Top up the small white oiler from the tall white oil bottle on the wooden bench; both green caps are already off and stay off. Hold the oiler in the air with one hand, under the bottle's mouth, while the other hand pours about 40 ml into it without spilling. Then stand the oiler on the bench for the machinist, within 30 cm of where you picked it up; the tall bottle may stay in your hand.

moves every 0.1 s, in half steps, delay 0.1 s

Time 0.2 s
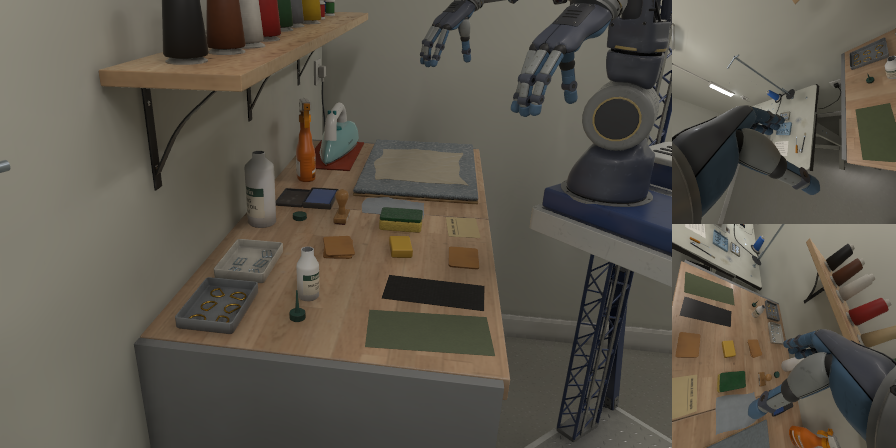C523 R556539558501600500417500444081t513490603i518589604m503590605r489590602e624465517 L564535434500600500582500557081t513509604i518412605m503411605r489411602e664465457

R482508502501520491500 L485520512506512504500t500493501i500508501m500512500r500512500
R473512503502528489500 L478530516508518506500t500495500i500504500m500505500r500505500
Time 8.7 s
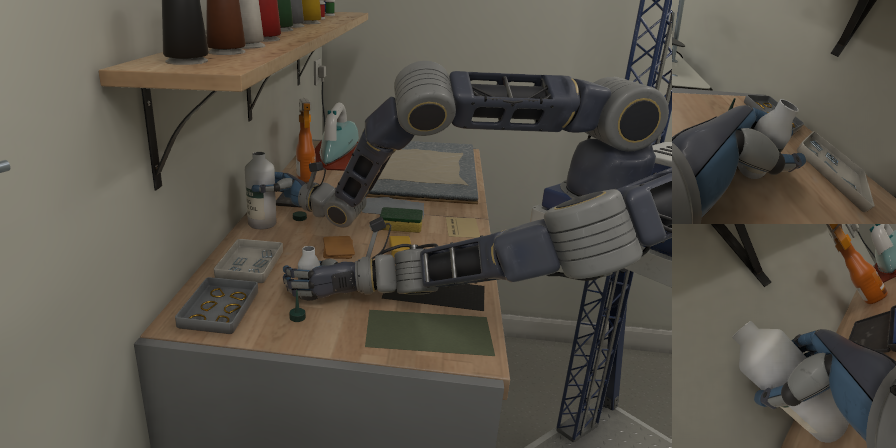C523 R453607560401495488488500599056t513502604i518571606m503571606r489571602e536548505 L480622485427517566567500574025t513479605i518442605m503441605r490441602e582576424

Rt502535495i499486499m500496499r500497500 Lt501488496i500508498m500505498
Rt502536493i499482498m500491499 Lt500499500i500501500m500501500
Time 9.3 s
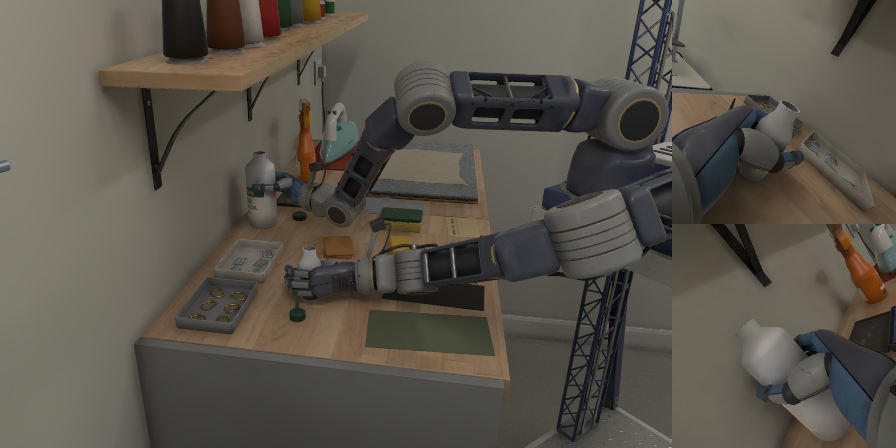C523 R453607560401495488488500599052t513508605i517572605m503572605r489573602e536548505 L480622485427517566567500574019t513477605i518445605m503444605r490444602e582576424

Lt500499500i500506500m500506500r500506500
Li500513496m501513495r500512496
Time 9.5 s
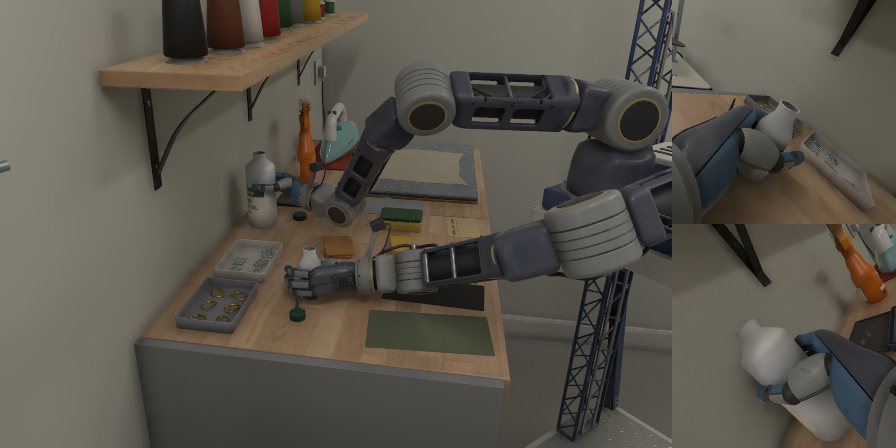C523 R453607560401495488488500599052t514508605i517572605m503572605r490573602e536548505 L480622485427517566567500574020t513477605i518445605m503444605r490444602e582576424

Li500513495m501513494r500512496
Li500513495m501512494r501512495
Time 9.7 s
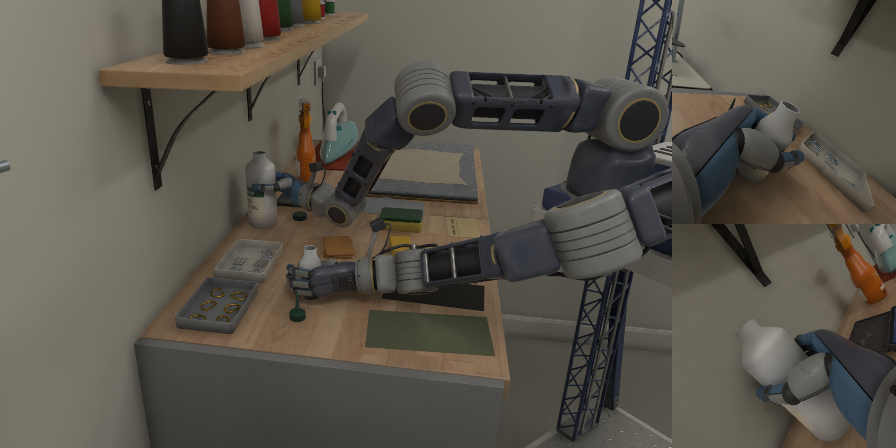C523 R453607560401495488488500599052t514508605i517572605m503572605r490573602e536548505 L480622485427517566567500574011t513477605i518453604m504453603r489452601e582576424

Lt500498499i499512493m500511492r501508497
Lt500497499i499511493m500509493
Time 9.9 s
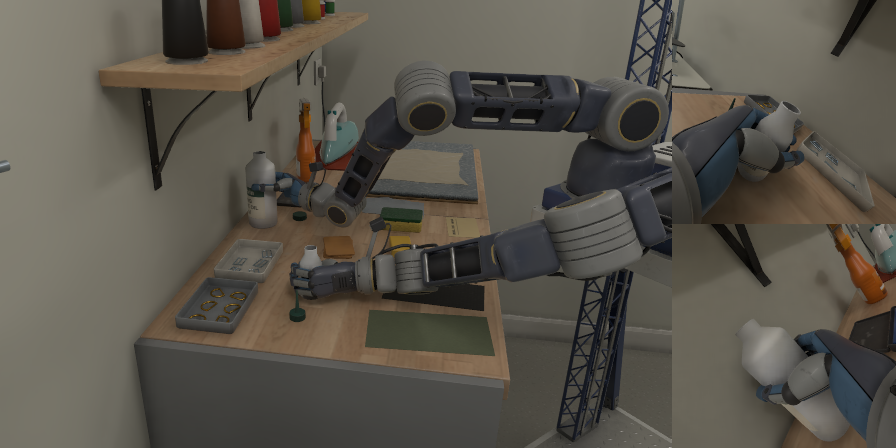C523 R453607560401495488488500599052t514508605i517572605m503572605r490573602e536548505 L480622485427517566567500574005t513477605i518459601m504459600r490458598e582576424

Rt500534492 Lt500496499i498511493m500506494r501504498
Lt501495499i499510492m500504495r501504498
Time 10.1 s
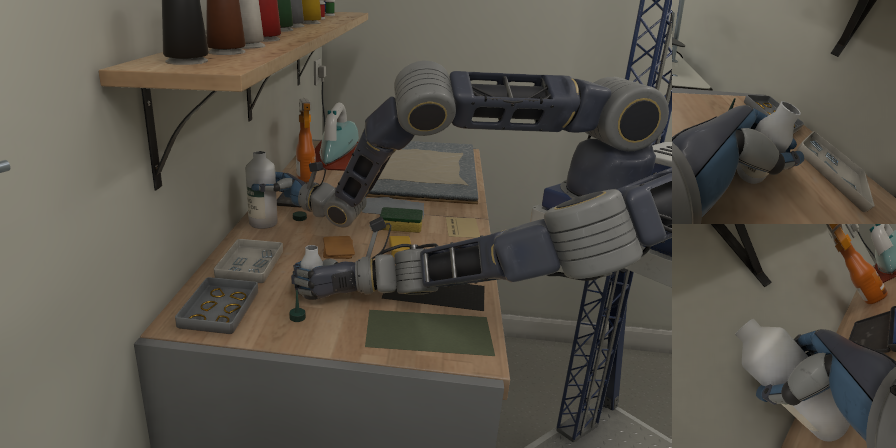C523 R453607560401495488488500599052t514508605i517572605m503572605r490573602e536548505 L480622485427517566567500574000t513477604i517465597m504465594r490461597e582576424

Lt501494499i498510492m500502496r500501499
hold
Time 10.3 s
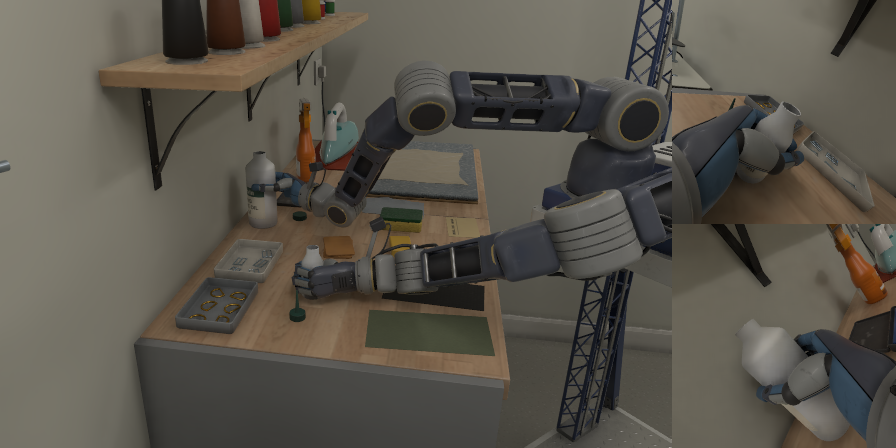C523 R453607560401495488488500599052t513508605i517572605m503572605r490573602e536548505 L480622485427517566567500574000t513477604i517468594m504467592r491463596e582576424

hold
R517482494 L502490499t500499501i500504495m500500499r500499501
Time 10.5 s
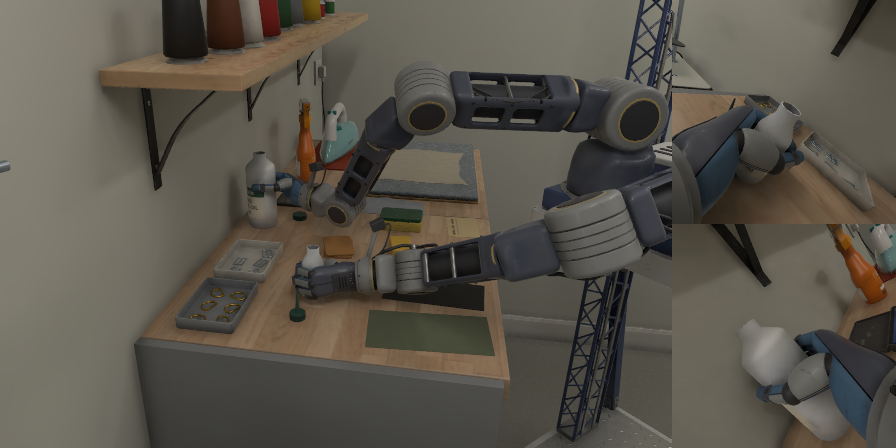C523 R453607560401495488488500599052t513508605i517572605m503572605r490573602e536548505 L480622485427517566567500574000t513477604i516469593m504468590r491462596e582576424

R532468487502500499500 L502482499500502500500t501498501
R538456476511494501500e509462465 L502480499499506498500t501497501m500500499
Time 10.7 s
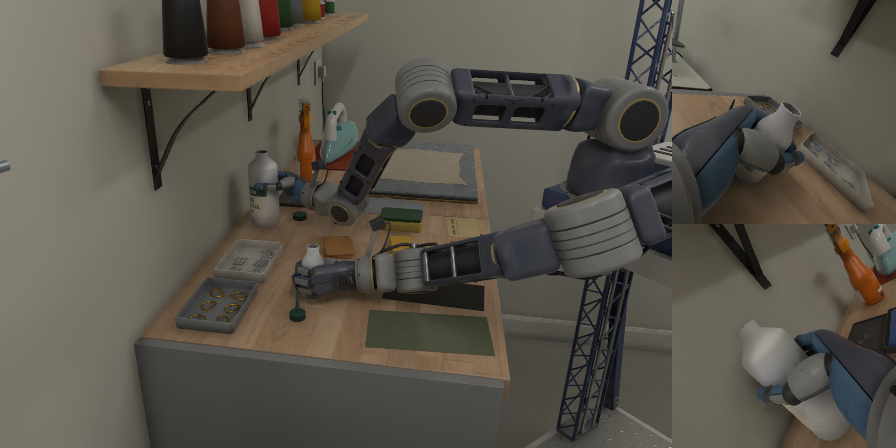C523 R455605559401495488488500599052t512508605i517572605m503572605r490573602e537546504 L480620485427517567568500574000t513478605i516470592m504468589r491462596e582575424

R540456467518488498500 L502482499497510499500t502494500
R536460462525486498500 L501482497497512499500
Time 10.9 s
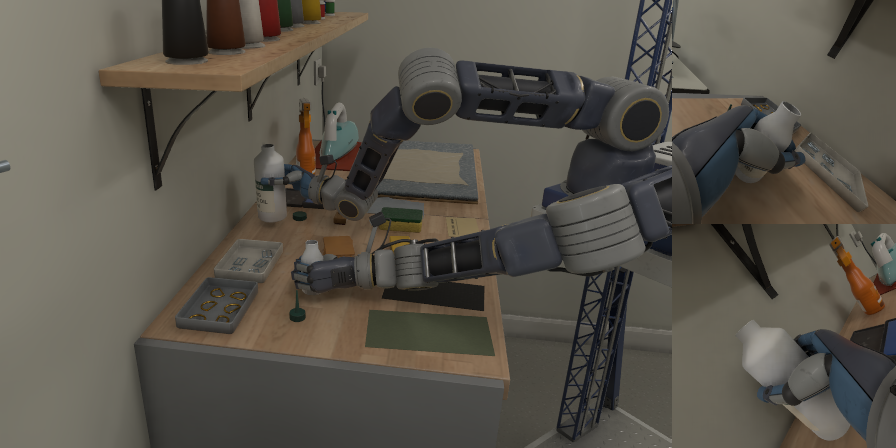C523 R459600556401496484485495599052t512508605i517572605m503572605r490573603e537542500 L480619485429518569570500572000t513479605i517469591m504468589r491462597e582573423

R529466462529484498500 L501484497497512499500t502493499e501476489
R526472459530482496500 L502484499497512499500e498470494
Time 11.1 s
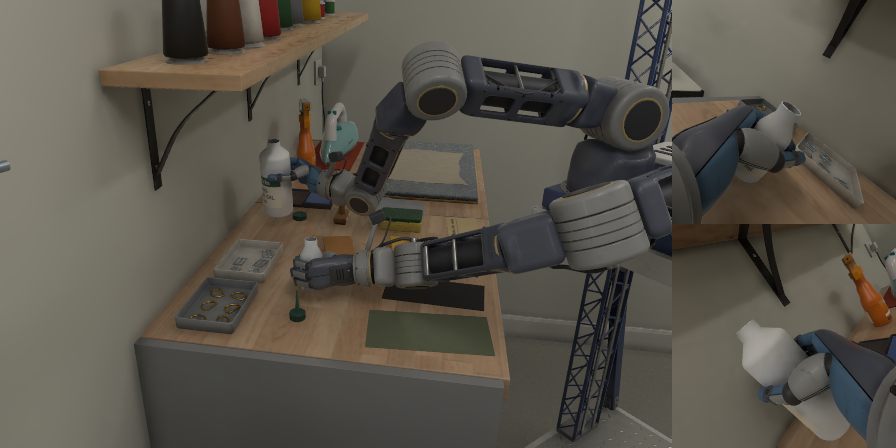C523 R463597552402499479479485597052t512508605i517572605m503572605r490573602e539539497 L480617485433519572573500568000t513478606i517469591m504468589r491462597e582571422

R524474460530482496500 L502484499497512499500e498474494
R523476456530482496500 L501484497497512499500
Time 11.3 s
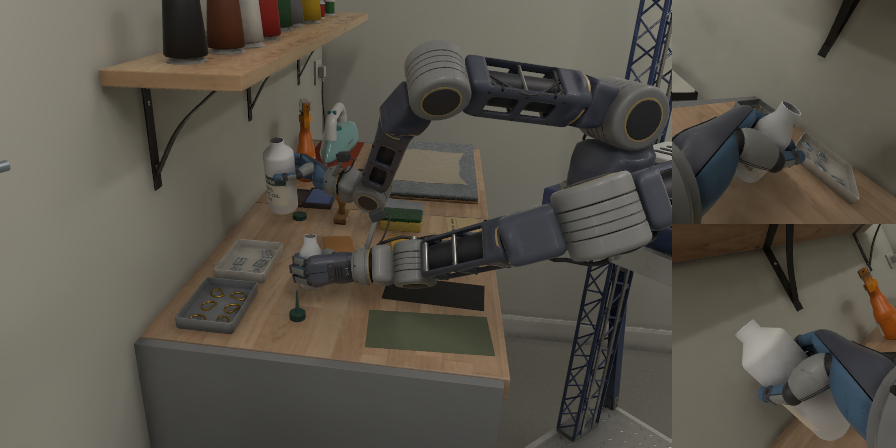C523 R466594547404504472472474593052t512508605i517572605m503572605r490573603e539538493 L480616485436520574576501565000t514477605i517469591m504468589r491462597e582568421

R522478454530480496500 L501484497497512497500
R520478453531480498500 L501482497497512499500
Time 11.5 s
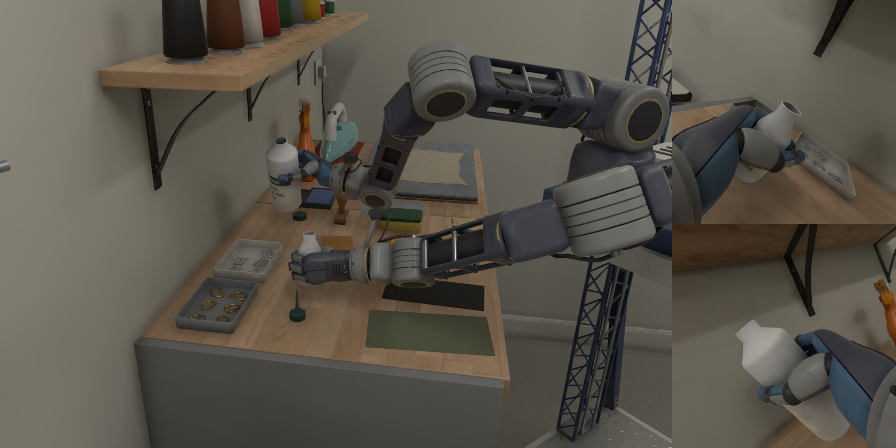C523 R468592542406509466465464587052t512508605i517572605m503572605r490573603e540538489 L480614485440521577579501561000t514477605i517469591m504468589r491462597e582566420

R518480454531482498500 L502484499497512499500e502484493
R517482452530482496500 L501484497497512499500e501478496
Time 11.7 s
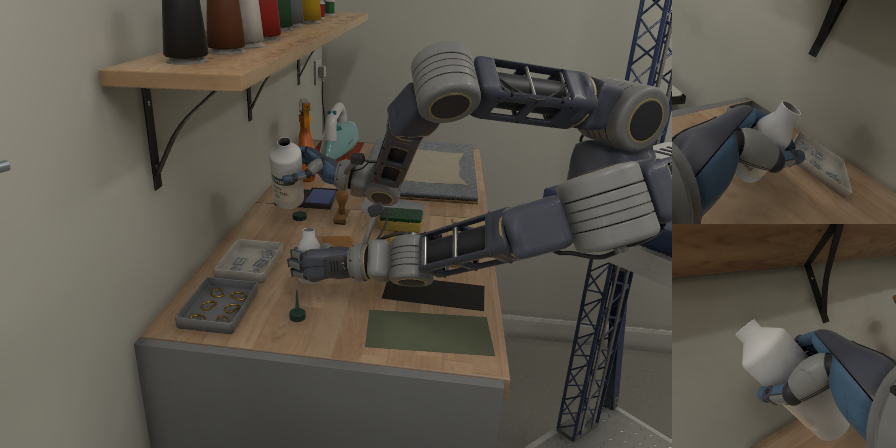C523 R470590536409515461459455579052t512508605i517572605m503572605r490573603e541538486 L480613485444523580582501558000t514477605i517469591m504468589r491462597e582564419

R517484452530482496500 L501484497497512499500e501482496
R517486450530482496500e515508457 L503486497499512498500
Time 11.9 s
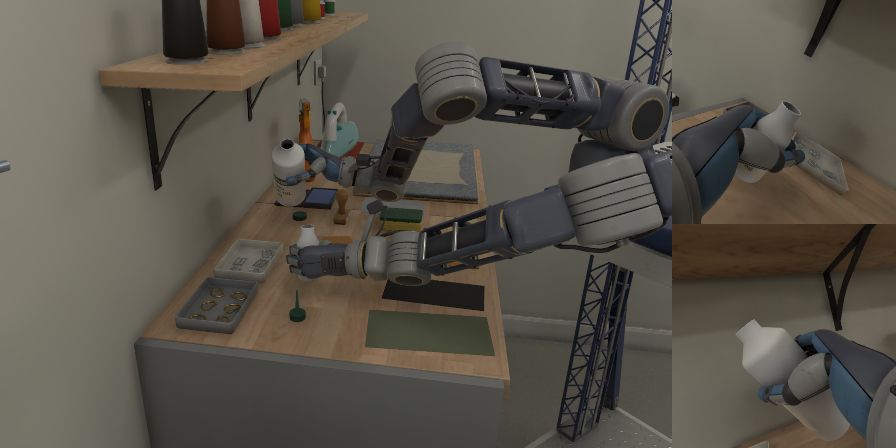C523 R472589531412521457452447570052t512508605i517572605m503572605r490573603e543538482 L480611485448524582584501554000t514477605i517469591m504468589r491462597e582562418

R517484450530482496500 L503482497497512499500
R515486451530482496500 L503484497497512497500
